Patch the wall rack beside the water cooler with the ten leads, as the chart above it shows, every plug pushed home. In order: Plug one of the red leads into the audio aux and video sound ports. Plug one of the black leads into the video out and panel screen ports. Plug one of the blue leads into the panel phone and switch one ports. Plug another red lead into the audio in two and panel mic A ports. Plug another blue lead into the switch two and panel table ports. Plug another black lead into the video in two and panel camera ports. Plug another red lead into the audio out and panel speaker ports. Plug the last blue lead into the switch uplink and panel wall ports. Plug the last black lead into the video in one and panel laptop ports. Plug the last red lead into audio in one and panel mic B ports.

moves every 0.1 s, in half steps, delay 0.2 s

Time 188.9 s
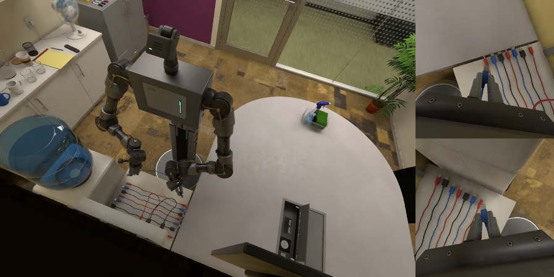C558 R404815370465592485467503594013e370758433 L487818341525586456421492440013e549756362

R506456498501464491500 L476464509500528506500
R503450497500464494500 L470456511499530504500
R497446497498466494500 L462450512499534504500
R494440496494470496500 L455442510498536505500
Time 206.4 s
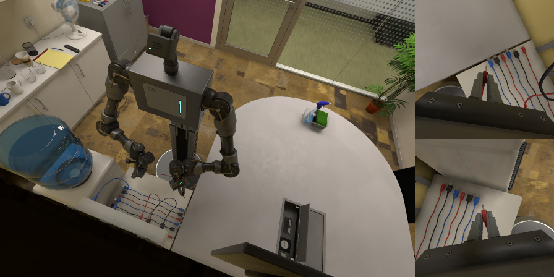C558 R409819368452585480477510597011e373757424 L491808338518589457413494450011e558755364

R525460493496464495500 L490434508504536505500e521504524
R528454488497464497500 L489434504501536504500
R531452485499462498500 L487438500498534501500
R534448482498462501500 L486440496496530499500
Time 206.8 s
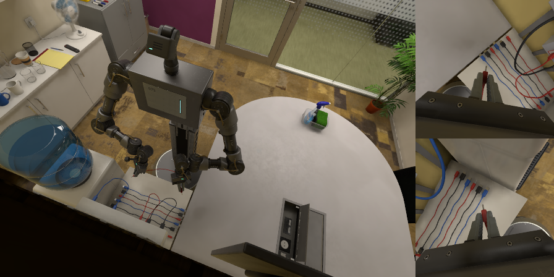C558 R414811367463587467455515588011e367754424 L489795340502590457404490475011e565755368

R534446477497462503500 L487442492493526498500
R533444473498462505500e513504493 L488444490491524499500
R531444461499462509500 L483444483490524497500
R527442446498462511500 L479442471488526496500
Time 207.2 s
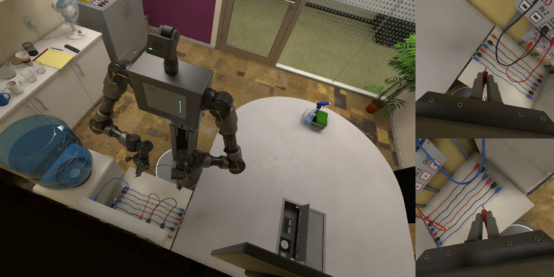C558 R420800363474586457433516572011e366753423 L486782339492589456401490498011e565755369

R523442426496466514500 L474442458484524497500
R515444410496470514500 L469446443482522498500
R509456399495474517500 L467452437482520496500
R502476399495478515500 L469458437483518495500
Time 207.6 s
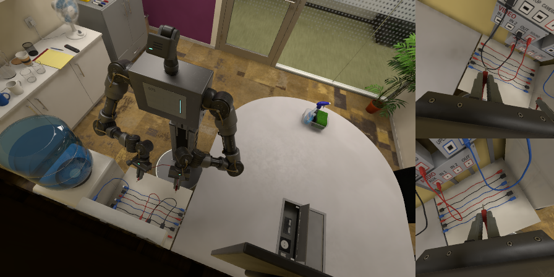C558 R426788352480584450415510551011e372756420 L482770334485585450402492517011e561754364

R494498406496482512500 L474466444484516497500
R490522423496488508500 L480476456489510498500e489492481
R487538439 L485484469491506499500e492490484
R484548450497498503500 L490492478496504499500e494494489
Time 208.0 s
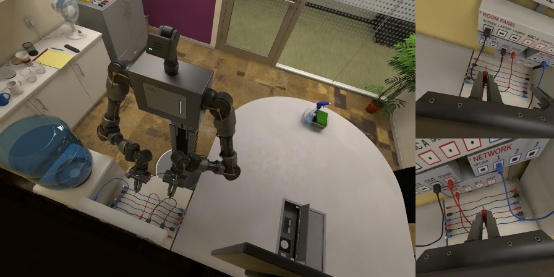C558 R427783332480581445407502536011e379755411 L476761321480580443405498531011e555752358

R486554460 L493496481496502499500e495498493
R485552463 L494496483495502498500e494498494
R485554463 L496496482e494498494
R487554462 L494498483497502499500
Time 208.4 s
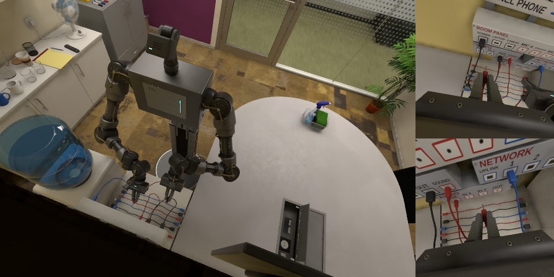C558 R424792320479579442406500534011e378751404 L473759316478577440406500534011e553751356

R488550466 L495498485497502499500
R490540472498500501500 L495496487
R491528482 L497498492497500499500
hold
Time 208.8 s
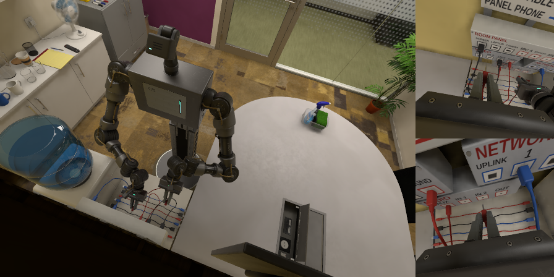C558 R421803312479579443406500534011e380749401 L472758312479576438406502535011e552751355

L500498500
R501500502
hold
R500500500
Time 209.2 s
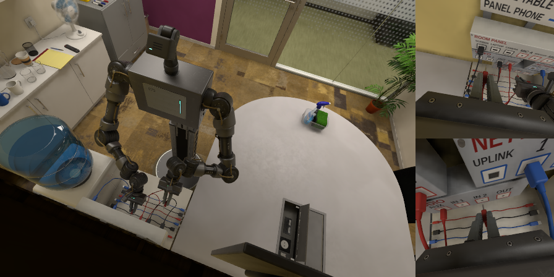C558 R420806310479579442406500534011e381748399 L472758311479575438406503535011e552750354

R499500496
R497500492 L500500500
R497500491
R496500489
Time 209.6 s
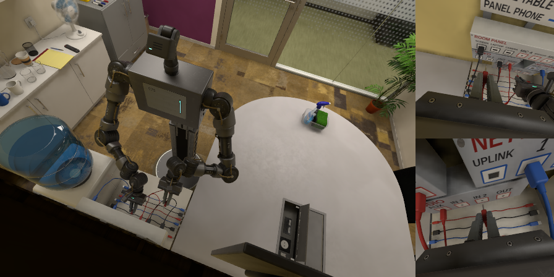C558 R420807310479579442406500534011e381748399 L472758311479575438406503535011e552750354

R495500487
R495498485
R495498485
R493500481498500501500
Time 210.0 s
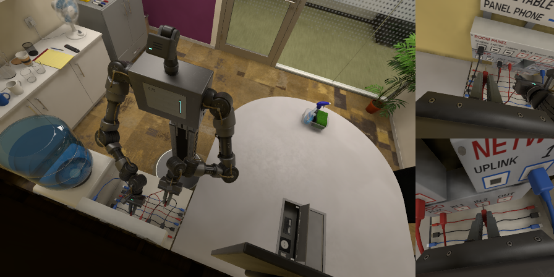C558 R419807307479579442406500534011e382748398 L472758311479575438406503535011e552750354

R493500479
R493500479
R491500476
R490500472
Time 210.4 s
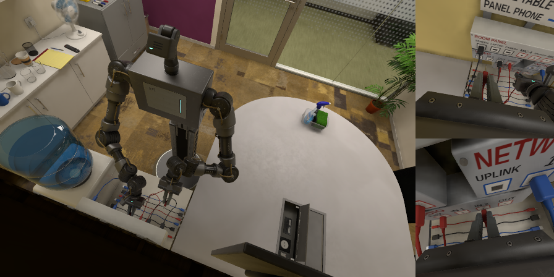C558 R418807305479579442406499534011e383748397 L472758311479575437406503535011e552750354

hold
R493500479
R495500485
R497500492
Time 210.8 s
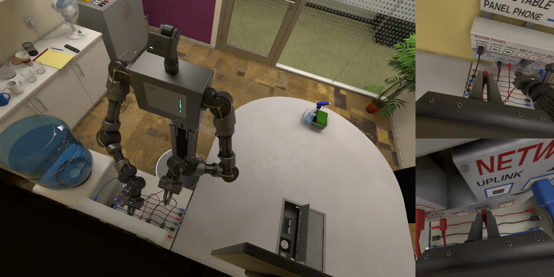C558 R418807304479579443406499534011e385747396 L472757312479575437406503535011e552750354

R499500498
R501500502
hold
hold
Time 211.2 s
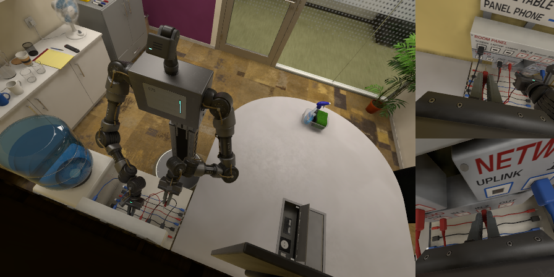C558 R418807304479579442406499534011e384747396 L472758311479575438406503535011e552750354

hold
R501500502
hold
R501500504
hold
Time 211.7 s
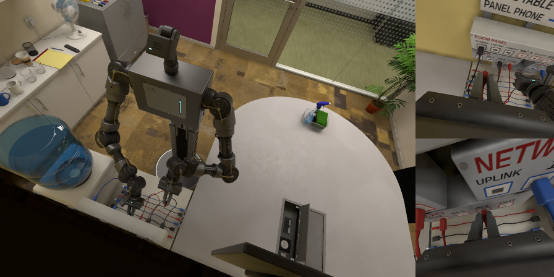C558 R418807304479578442406500534011e383747397 L472758311479575438406503535011e552750354

hold
R501500504502500499510
hold
R501500504500500500500
hold
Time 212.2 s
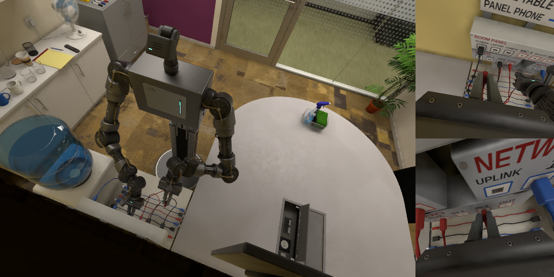C558 R418807304479578442406500534011e383747397 L472758311479575438406503535011e552750354

hold
hold
R503492508
R509478518
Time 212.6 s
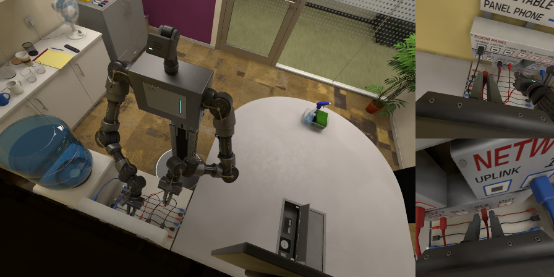C558 R418807305479578442406500534021e383748397 L472758311479575438406503535011e552750354

R511462530
R513450538
R514438546
R519426553500502500500
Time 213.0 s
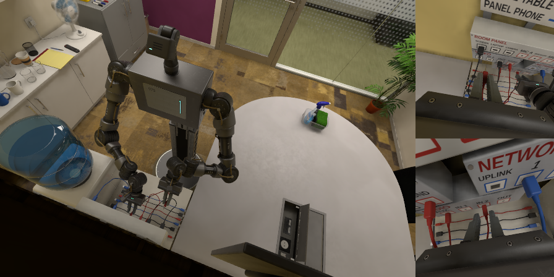C558 R420801309479578441406500534021e381748399 L472758311479575438406503535011e552750354

R520424563502504499500
R522430575501508497500
R518452585504514494500 L489500504
R512480598507524489500e503522539 L468500511503500501500
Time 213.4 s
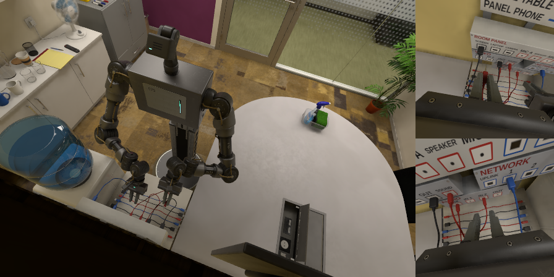C558 R424786321479579442406501535021e379751404 L472758311479575438406503535011e552750354

R505508602507530485500e500524547 L445500518505502502500
R499528598507532485500e490518548 L424502525505502502500
R491540594507532483500e481514549 L409502526506502504500
R482548591507534485500 L402504524506500504500
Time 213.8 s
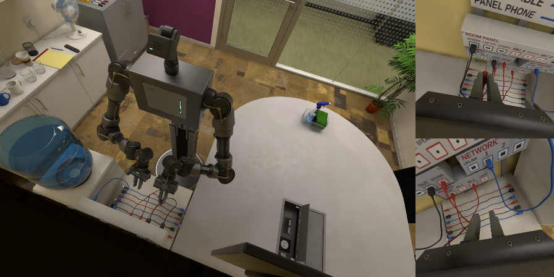C558 R426783341476583449414507551021e378755412 L464758313478576439407501536011e546751353

R468552584506534487500 L410514509505500502500
R453556576507534489500 L426524482504500501500
R438558565506534492500 L448534461502500499500
R428556553505532496500 L467538448499498498500
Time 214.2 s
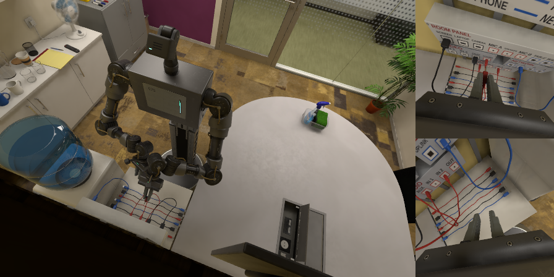C558 R421793359474587458430513570021e373757423 L445760316477578442407499536011e529750350

R427554545506530498500 L481534447499498498500
R432546537504526499500 L489526457
R445538530504520499500 L495516474
R459528523502516499500 L498508488
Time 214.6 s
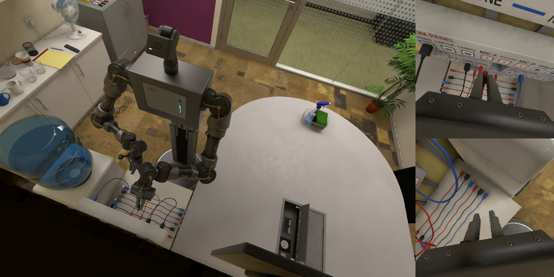C558 R407805370469590468448512584021e364756435 L438767306479579443406500534011e521751352

R476518515502510499500
hold
hold
hold
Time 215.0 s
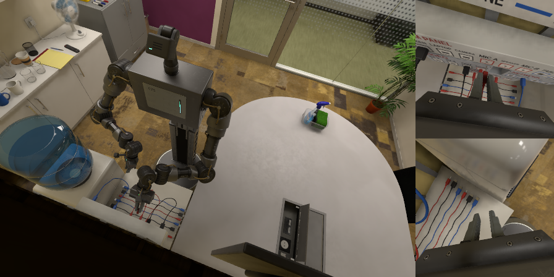C558 R399810374467590473457511589021e361755441 L437769304479579442406500534011e520751353

R500500500
hold
R497500499
hold
hold
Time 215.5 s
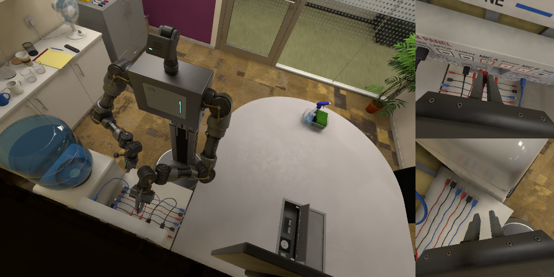C558 R399810374466590473456511589021e361755442 L437769304478579442406500534011e520751353

hold
L499500496
L497502492
L497502491
L497500491
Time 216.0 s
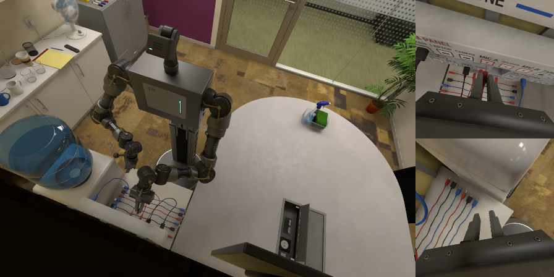C558 R399810374466590473456511589021e361755442 L437769303479579442406500534011e520751353

L495500487
L495500485499498498500
L495498485
L493500481500500500500
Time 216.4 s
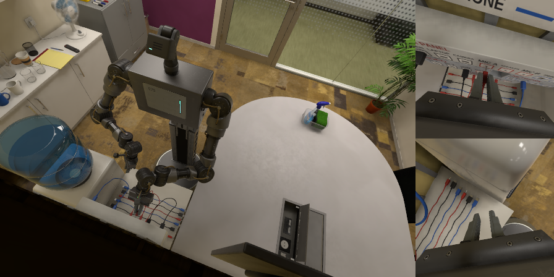C558 R399810374466590473456511589021e361755442 L436769301479579443406500534011e518751353

L493500479
L493502479
L491502476
L491502474
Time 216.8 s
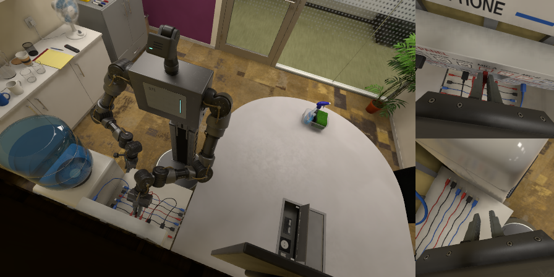C558 R399810374466590473456511589021e361755442 L435769299480580443406500534011e516751353

L492502477
L493502479
L493502486
L495502493
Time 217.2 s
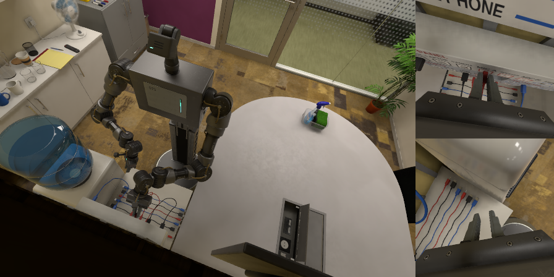C558 R399809375466590473456511589021e361755442 L435769298480580443406501534011e514751354

L499502498
L501502502
R500500500
hold
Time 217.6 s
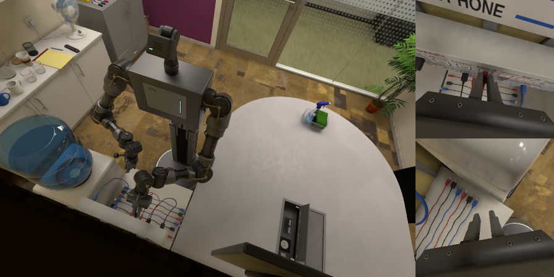C558 R399810374466590473456511589021e361755442 L435769298479579442406500534011e516750353

hold
hold
L501500502502500499510
hold
hold
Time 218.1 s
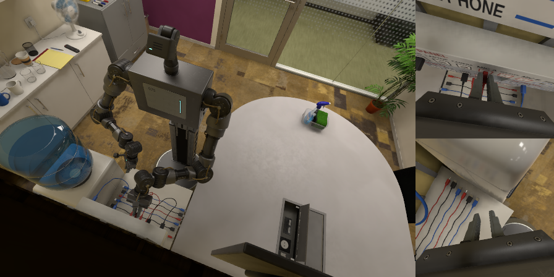C558 R399810374466590473456511589021e361755442 L435769298479579442406500534011e516750353

hold
L501498502
L504486511
L509472526
